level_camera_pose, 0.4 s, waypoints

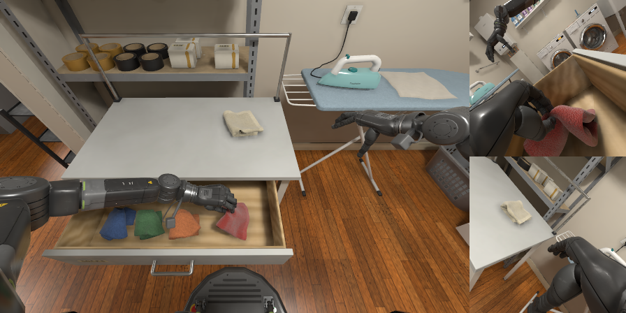R 355 413 409, -12 97 22, -46 -25 86, 96, tips 16 -12 123, 21 104 125, 4 106 125, -13 107 121, -28 104 103. L -25 624 267, 47 88 0, -88 47 1, 7, tips 16 -38 122, 21 -61 125, 4 -61 125, -12 -56 122, -28 -57 109. Base. Head 0 49. Camera 1386, 0 77 63, 100 0 0
R589603352488597522454475586096t500500500i500500500m500500500r500500500l500500500 L494656317547588500412547501007t500500500i500500500m500500500r500500500l500500500 B500500500 E500500

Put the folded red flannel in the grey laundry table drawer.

R589603352488597521454476586096i500502500l500501500 L487662317542591500409542501000t501489496i500509497m500504498l500499500 B500501500 E500498
